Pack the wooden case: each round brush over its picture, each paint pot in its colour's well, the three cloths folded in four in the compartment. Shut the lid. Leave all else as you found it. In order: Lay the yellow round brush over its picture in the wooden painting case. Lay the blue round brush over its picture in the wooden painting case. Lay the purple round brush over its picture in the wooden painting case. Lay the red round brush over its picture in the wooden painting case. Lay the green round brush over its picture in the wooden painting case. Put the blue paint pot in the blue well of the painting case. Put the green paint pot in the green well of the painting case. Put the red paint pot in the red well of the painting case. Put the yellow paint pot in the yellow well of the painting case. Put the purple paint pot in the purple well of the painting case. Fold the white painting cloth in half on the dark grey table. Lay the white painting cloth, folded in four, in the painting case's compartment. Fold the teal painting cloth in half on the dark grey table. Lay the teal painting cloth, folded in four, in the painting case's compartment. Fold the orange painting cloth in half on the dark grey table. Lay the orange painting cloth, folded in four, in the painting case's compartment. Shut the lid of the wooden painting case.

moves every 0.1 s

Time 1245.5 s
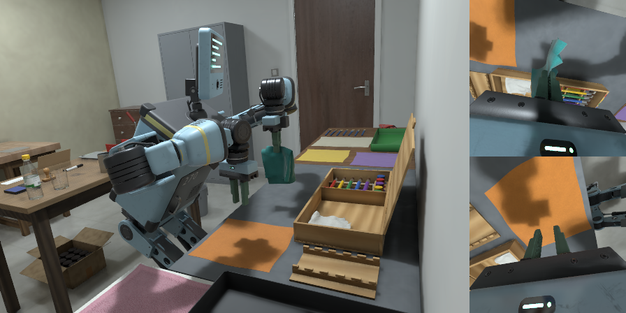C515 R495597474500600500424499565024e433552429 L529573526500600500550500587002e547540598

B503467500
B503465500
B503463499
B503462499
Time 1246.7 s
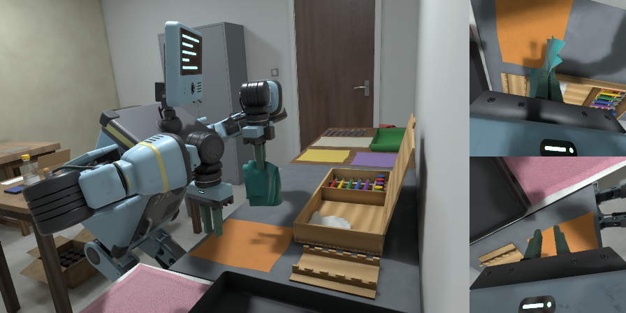C515 R477597431500600501424499565024e415552386 L512573482500600500550500586002e530540554

B502476500
B502480500
B502483500
B501487500
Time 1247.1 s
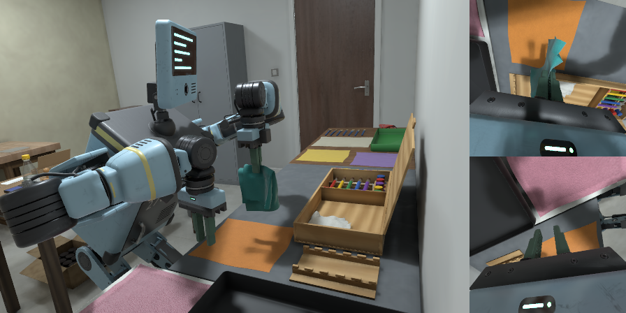C515 R474597422500600501424499565024e412552377 L508573474500600500550500586002e526540545

B500491500
B500495500
hold
hold
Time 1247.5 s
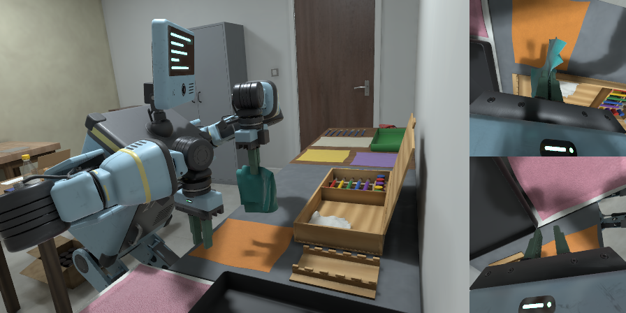C515 R473597420500600501424499565024e411552375 L507573471500600500550500586002e525540543

hold
hold
hold
hold
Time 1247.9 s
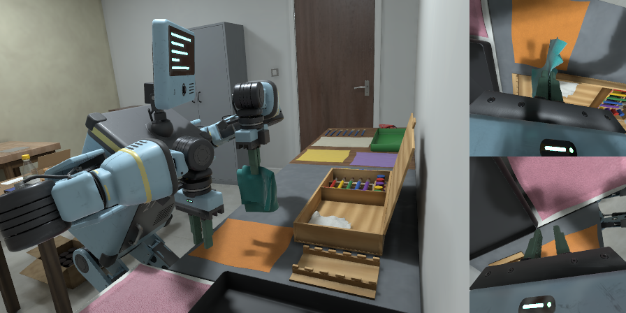C515 R473597420500600501424499565024e411552375 L507573471500600500550500586002e525540543

hold
hold
L501500500
L504500500e499495504
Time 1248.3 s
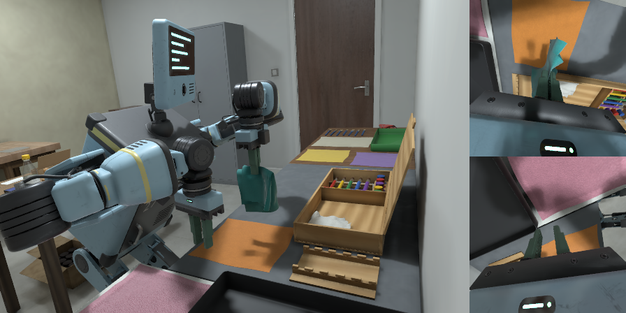C515 R473597420500600501424499565024e411552375 L507573471500600500550500586002e525540543

L507500500e498492504
L510499499499500500500e498492505
L514499499499499500500
L517499499499499501500
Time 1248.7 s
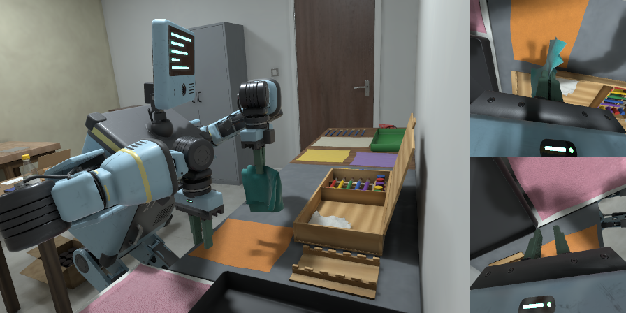C515 R473597420500600501424499565024e411552375 L512573471500600500550500587002e525537545

L519500499
L521500499498500500500
L521500499498499500500
L521499499
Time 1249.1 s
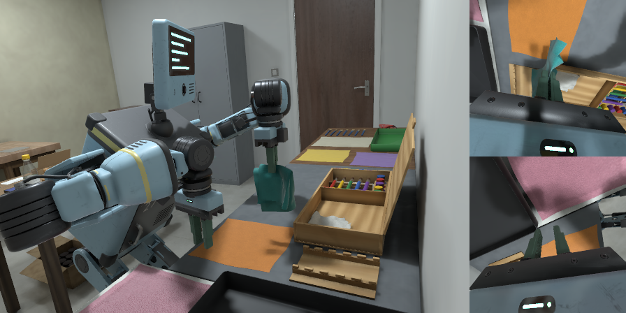C515 R473597420500600501424499565024e411552375 L520573470498600497549503587002e526539546

L521499498499499500500
L521499498
L521500499499499501500
L521500499498499501500
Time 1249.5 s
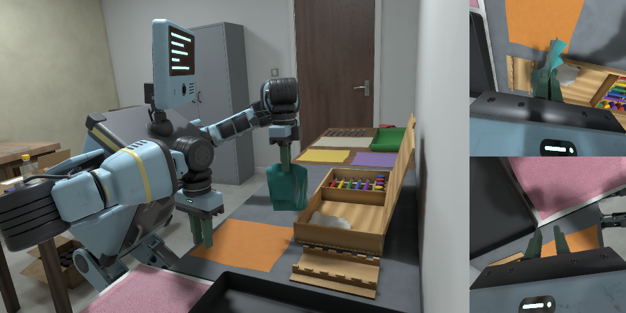C515 R473597420500600501424499565024e411552375 L530573469497600496548505588002e526540545

L521499499
L521499498499500500500
L521500498499500500500
L522500499498499500500
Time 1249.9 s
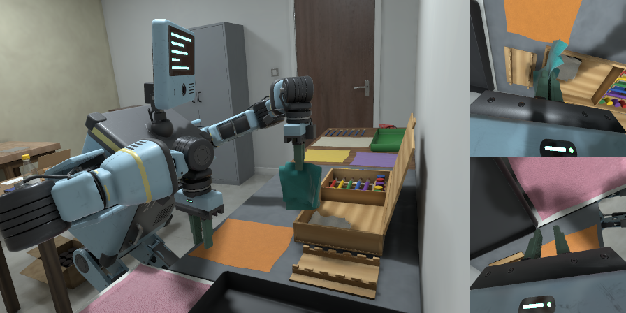C515 R473597420500600501424499565024e411552375 L539573468497600494547507588002e526541543

L522500499498499501500
L521501499498499501500
L520504500498499501500
L519507501498499501500
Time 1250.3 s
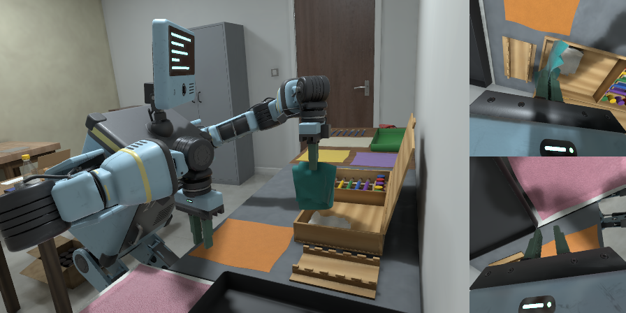C515 R473597420500600501424499565024e411552375 L548573467495599491546511588002e526543541

L517511502497500501500
L514515503496500501500
L511517504496500501500
L508518504496500502500
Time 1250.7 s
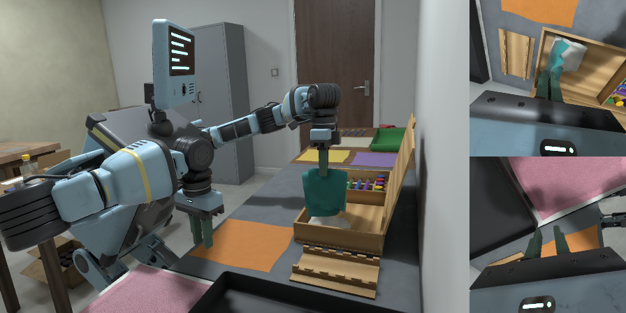C515 R473597420500600501424499565024e411552375 L555580468493599486546516588002e528547543

L506519504496500502500
L506519506496500502500
L506518508496500502500
L506517509497500502500
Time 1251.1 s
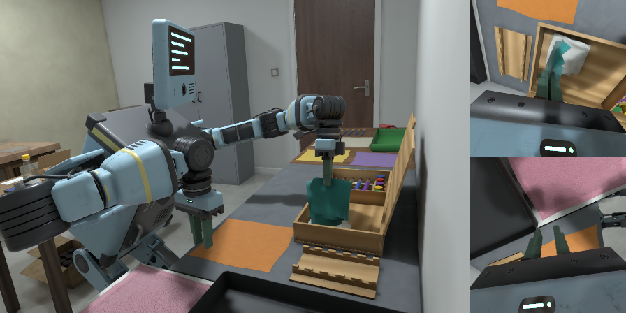C515 R473597420500600501424499565024e411552375 L558588471490597480545522587002e531553549

L506516512498500501500
L507514514498500501500
L508511516498500501500e503504517
L508508517497500501500
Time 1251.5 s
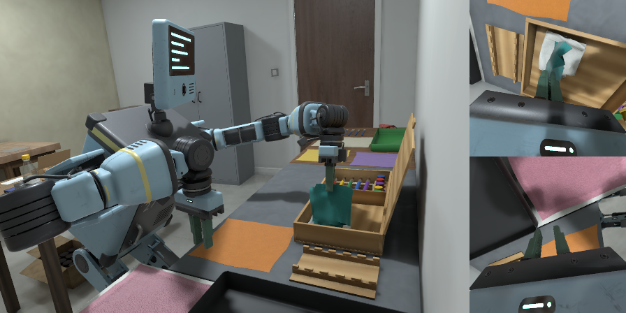C515 R473597420500600501424499565024e411552375 L561594476488597477544526586002e533557556

L508506518497500501500
L508506518498500502500
L509505518498500502500e501510515
L509506518497500501500
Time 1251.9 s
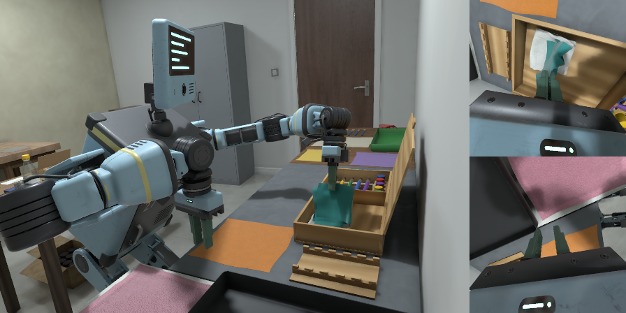C515 R473597420500600501424499565024e411552375 L565596484486595473544530585002e534560564

L508506518497500501500
L507506517498500501500
L508508517497500501500
L508509517497500502500
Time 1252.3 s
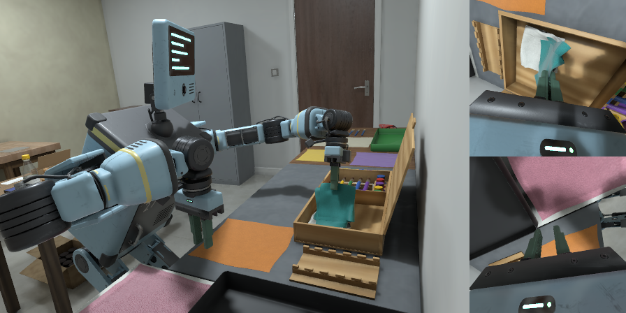C515 R473597420500600501424499565024e411552375 L569599492484594469543535583002e534563571

L508510517497500502500
L508510516496500502500
L507510516496500502500
L507511515497500501500
